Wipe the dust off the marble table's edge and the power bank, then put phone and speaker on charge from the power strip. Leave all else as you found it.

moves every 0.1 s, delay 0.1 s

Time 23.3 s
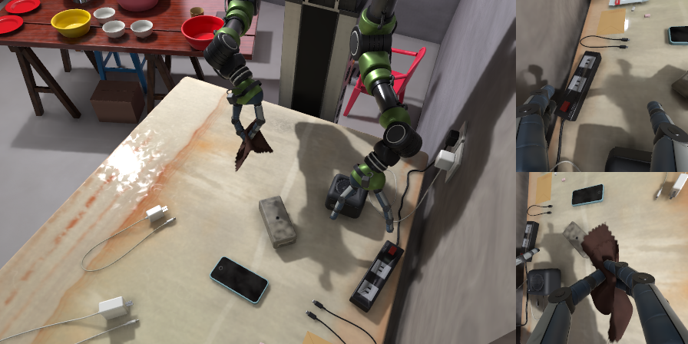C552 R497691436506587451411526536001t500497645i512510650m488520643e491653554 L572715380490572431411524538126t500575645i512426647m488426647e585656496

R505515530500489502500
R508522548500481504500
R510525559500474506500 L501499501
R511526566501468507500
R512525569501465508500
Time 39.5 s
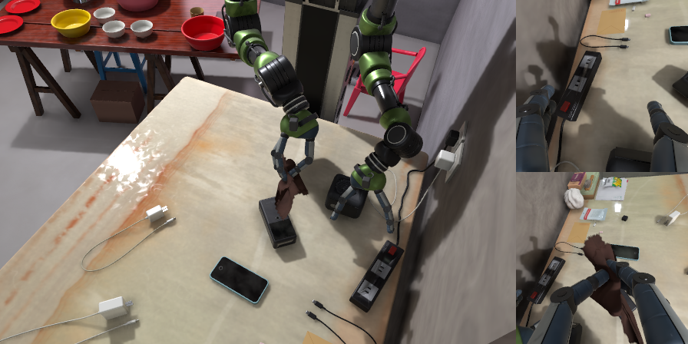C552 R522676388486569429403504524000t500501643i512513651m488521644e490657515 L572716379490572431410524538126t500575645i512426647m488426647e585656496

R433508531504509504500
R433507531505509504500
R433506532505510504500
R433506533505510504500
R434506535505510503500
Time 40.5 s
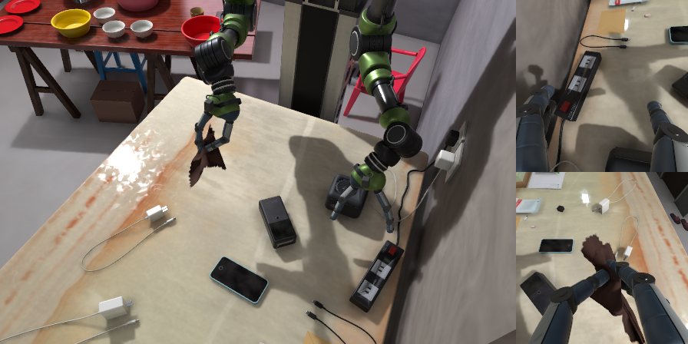C552 R467683416464576446412491547000t500502642i512512651m488521644e489657537 L572716379490572431411524538126t500575645i512426647m488426647e585656496

R440504545507511501500
R442504546507511501500
R444504549507511500500
R446505551507512500500
R448505553506512499500
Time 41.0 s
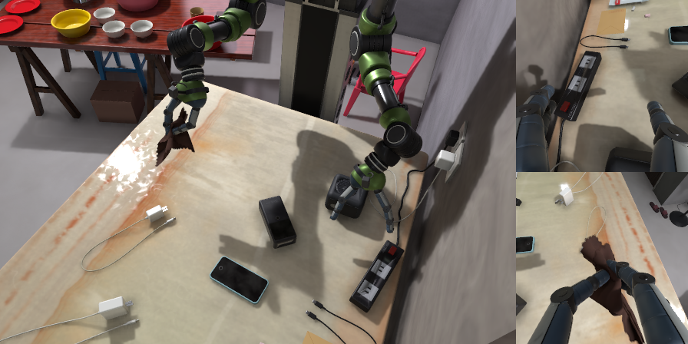C552 R444685434457580458419486557000t500502642i512512651m488521644e494656541 L572716379490572431411524538126t500575645i512426647m488426647e585656496

R450506556506513499500
R453506558506513498500
R457507561507513497500
R461507563506514496500
R465509565506515496500
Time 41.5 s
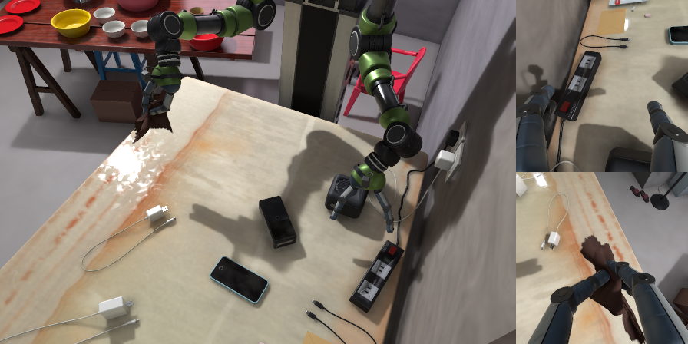C552 R424687456453584472429483568000t500502642i512512651m488521644e501656540 L572715379490572431411524538126t500575645i512426647m488426647e585656496

R471510568505515495500
R477512570504516494500
R485515572503517493500
R493518572502518492500
R504523570500519492500
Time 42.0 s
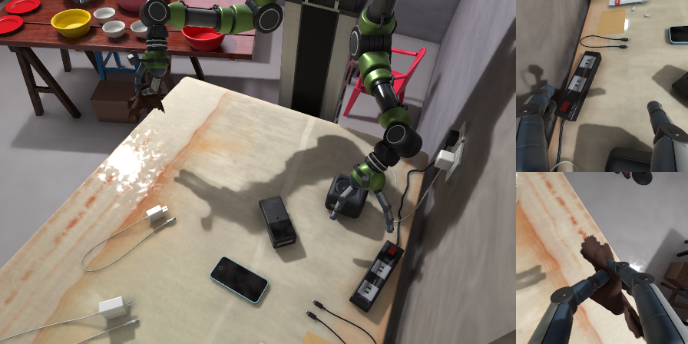C552 R414691480455588485441484579000t500502642i512512651m488521644e507655535 L572715379490572431411524538126t500575645i512426647m488426647e585656496

R514527566499519492500
R524533560497520492500
R533539553496519493500
R539546542495518494500
R543551533494516495500
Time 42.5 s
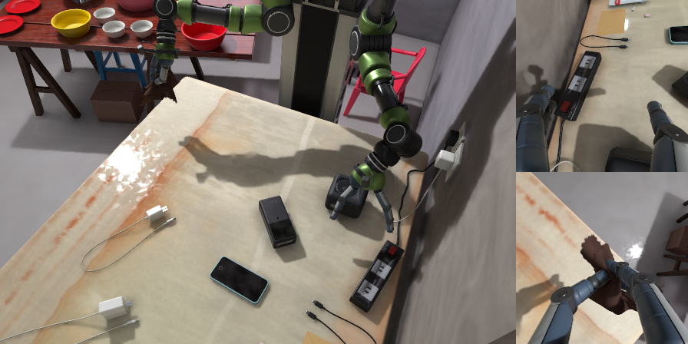C552 R418701506463592493461491592000t500502642i512512651m488521644e519652526 L572715380490572431411524538126t500575645i512426647m488426647e585656496

R540557524495513497500
R535560517496510498500
R527555512
R519546508
R511530505
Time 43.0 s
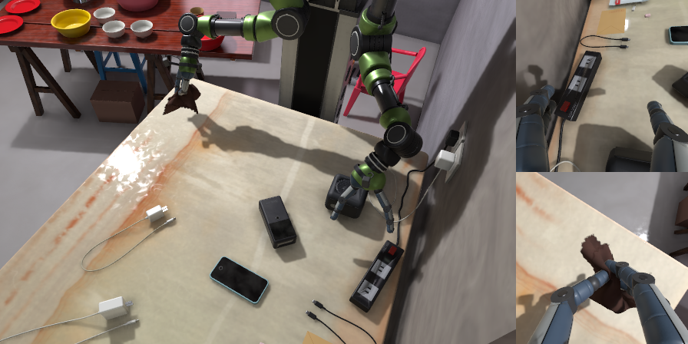C552 R434725518466594492478500598000t500502642i512512651m488522644e527647514 L572716379490572431411524538126t500575645i512426647m488426647e585656496

R505516503
hold
R501502501
hold
hold
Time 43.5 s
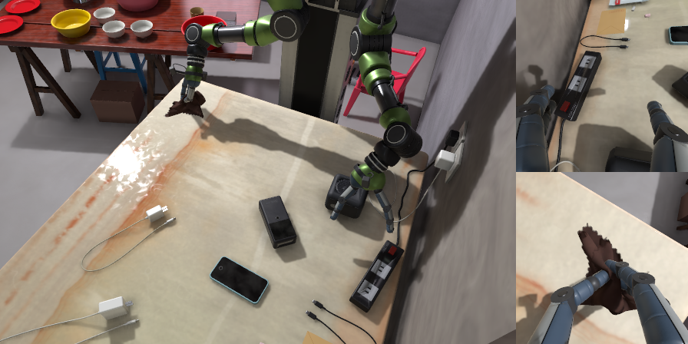C552 R437732519466594493479500598000t500502642i512512651m488522644e526648512 L572715379490572431411524538126t500575645i512426647m488426647e585656496

hold
R500500501500501500500
Rt500513492i500473486m500497499
Rt500480506i500506499m500516504
Rt500447507i500541499m500536504
Rt500439505i500549496m500536501
Rt500452499i500544495m500529498
Rt500473495m500514498
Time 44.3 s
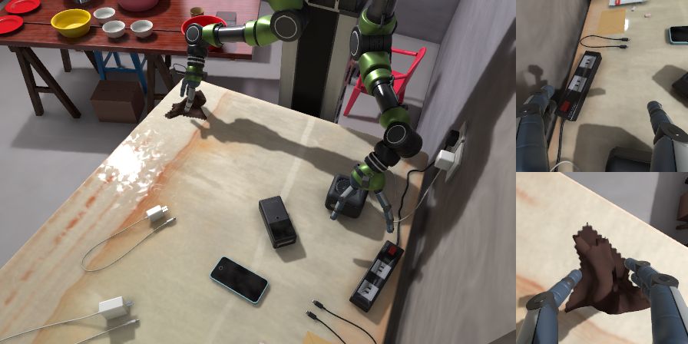C552 R437732519466594493480500598082t500453649i512549650m488554648e526647512 L572715379490572431411524538126t500575645i512426647m488426647e585656496

Rt500488497
Ri500503499
R500498500
R500496500
R500494500
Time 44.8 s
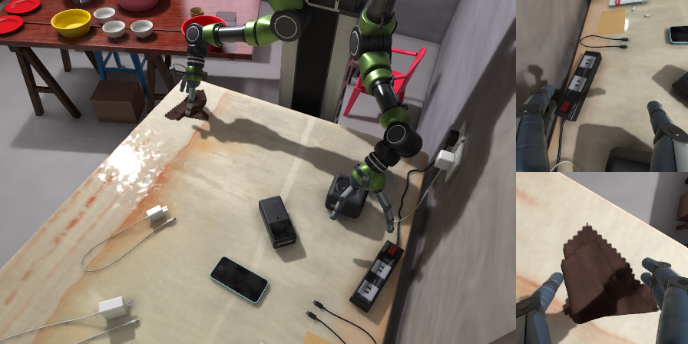C552 R437732519466594493480500598112t500435646i512564646m488564647e526647512 L572715379490572431411524538126t500575645i512426647m488426647e585656496

R500493501
R500492501
R500490501
R500485501
R500478501
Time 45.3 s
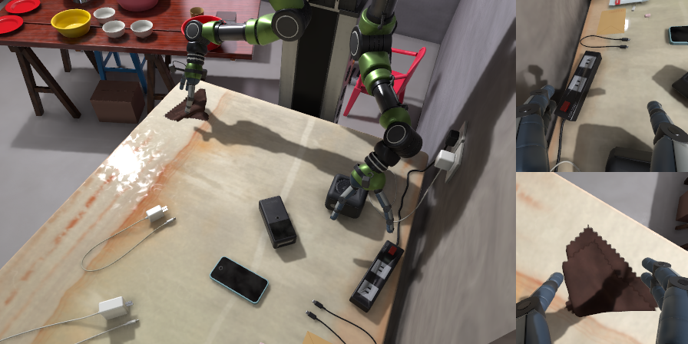C552 R437729519466594493480500598112t500435646i512564646m488564647e527647512 L572715379490572431411524538126t500575645i512426647m488426647e585656496

R500471501
R500468500
R500467500
R500468500
R500474501
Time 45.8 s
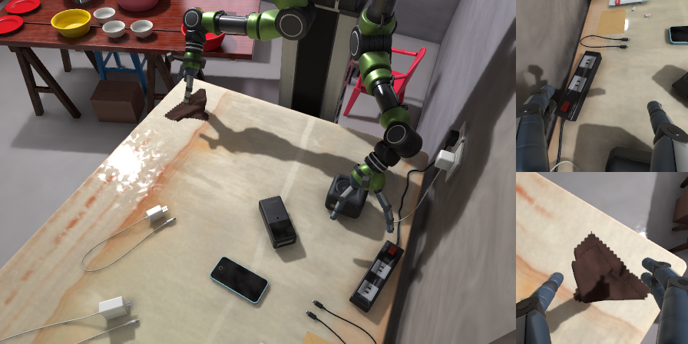C552 R437718519466594493480500598112t500435646i512564646m488564647e530645511 L572716379490572431411524538126t500575645i512426647m488426647e585656496

R500484501
hold
hold
hold
R497500501i500498500 L498497500
R485500503t500509500i500490500m500491500 L490487497501501500500
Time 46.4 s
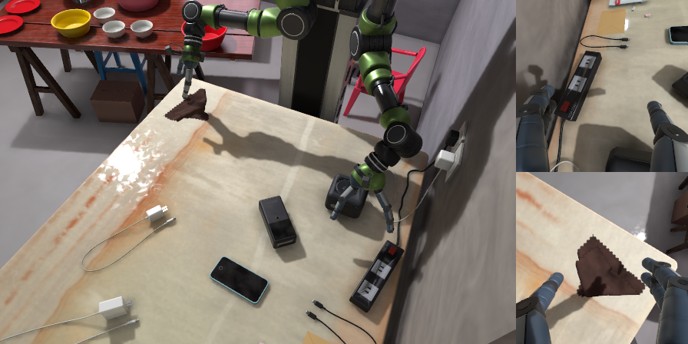C552 R437712519466594493480500598112t500435646i512564646m488564647e531645510 L572715379490572431411524538126t500575645i512426647m488426647e585656496

R469501506500501501500t500512500i500487500m500489500 L480473494502503499500
R452502510501502501500t500511500i500487500m500489500 L470459490503506499500
R440503512501503502500t500511500i500487500m500489500 L462448487505508499500
R433504514501504503500t500511500i500487500m500489500 L458443485506510498500
R430503514501504503500t500511500i500487500m500489500 L456441484507511498500
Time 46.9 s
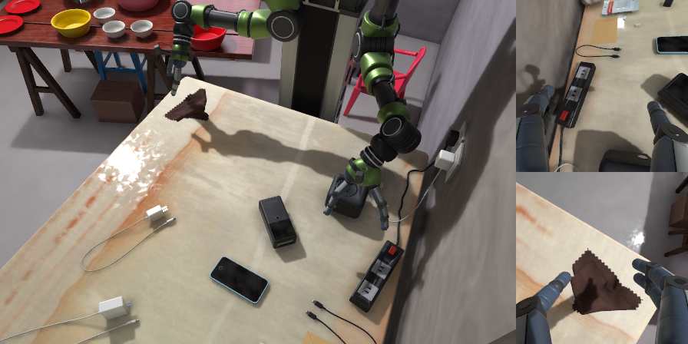C552 R424713521465594495482499598085t500448646i512549646m488551647e522650516 L564705377488574434413524543126t500575645i512426647m488426647e586657492

R430503514502505504500t500511500i500488500m500489500 L456440484507512498500
R430502513502505504500t500512500i500495500m500488500 L456440484507512498500
R431503513502504504500t500505500i500495500m500495500 L456440485507512498500
R432502513501504503500t500505500m500495500 L458441485507511499500
R441502512501503503500t500503499i500497500 L463448488505509499500
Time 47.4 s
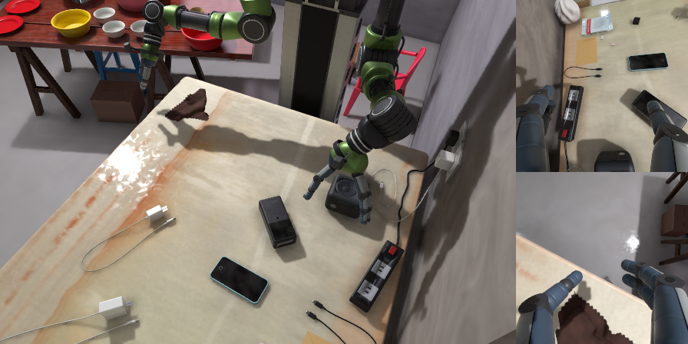C552 R397715527461592499488496599054t500464646i512535646m488536647e500657524 L546682371481580444421522558126t500575645i512426647m488426647e585657474

R453501510t500511498i500492499m500491499 L470458490504506499500
R471500507t500503500i500498500m500497500 L481473495
R485499504500501501500t500499501i500501501m500499500 L491485498
Rt500496501i500503501m500502500
Ri500502500
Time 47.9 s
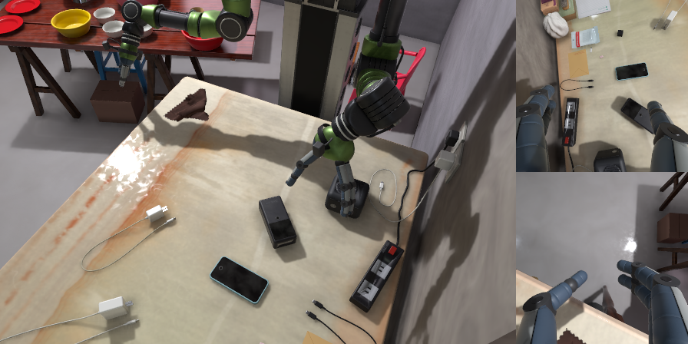C552 R379716530459591501491495599044t500469645i512530646m488530647e484658528 L535667367478584450426520565126t500575645i512426647m488426647e581655459

R501499501 L501499500
hold
hold
hold
R502500501
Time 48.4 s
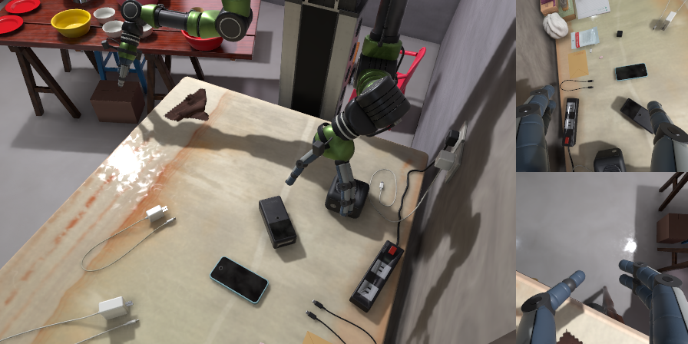C552 R379715530459591501491495599048t500467646i512532647m488532647e484658528 L535667367478584450427519565126t500575645i512426647m488426647e581655458

L502499501
hold
hold
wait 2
R501502500e500503500 L501502501e500503500
R501507500e500508500 L501507501e500508500
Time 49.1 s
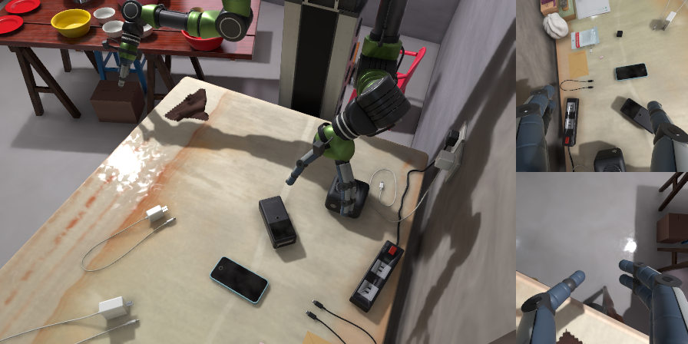C552 R379716531458591501491495599048t500467646i512532647m488532647e484658528 L535666367478584450427519565126t500575645i512426647m488426647e581655458

R501514500e500515500 L501514501e500515499
R501521501e500522500 L501521501e500522499
R501527501e500526500 L501527501e500526500
R501533501e499528500 L501533501e501528502
R501532501e499528500 L501533501e501528502
